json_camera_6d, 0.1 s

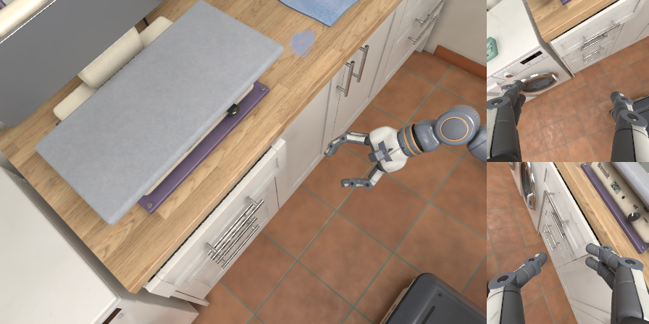R 215 7 813, -67 30 68, -41 -91 0, 59, tips 0 -41 146, 12 35 147, -12 35 147. L -10 356 543, -31 3 95, 92 -26 30, 126, tips 0 75 145, 12 -74 147, -12 -74 147. Camera 1710, -13 -42 -90
{"right": {"position": [0.215, 0.007, 0.813], "rotation": [-0.616, 0.278, -0.737, -0.408, -0.913, -0.003], "gripper": 0.059, "thumb": [0.000, -0.041, 0.146], "index": [0.012, 0.035, 0.147], "middle": [-0.012, 0.035, 0.147]}, "left": {"position": [-0.010, 0.356, 0.543], "rotation": [-0.254, -0.966, -0.053, 0.918, -0.258, 0.302], "gripper": 0.126, "thumb": [0.000, 0.075, 0.145], "index": [0.012, -0.074, 0.147], "middle": [-0.012, -0.074, 0.147]}}

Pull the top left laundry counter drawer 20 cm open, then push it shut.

{"right": {"position": [0.182, 0.045, 0.822], "rotation": [-0.633, 0.397, -0.665, -0.416, -0.898, -0.140], "gripper": 0.049, "thumb": [0.000, -0.034, 0.145], "index": [0.012, 0.027, 0.146], "middle": [-0.012, 0.027, 0.146]}, "left": {"position": [-0.010, 0.356, 0.543], "rotation": [-0.253, -0.966, -0.054, 0.918, -0.257, 0.302], "gripper": 0.126, "thumb": [0.000, 0.075, 0.145], "index": [0.012, -0.074, 0.147], "middle": [-0.012, -0.074, 0.147]}}
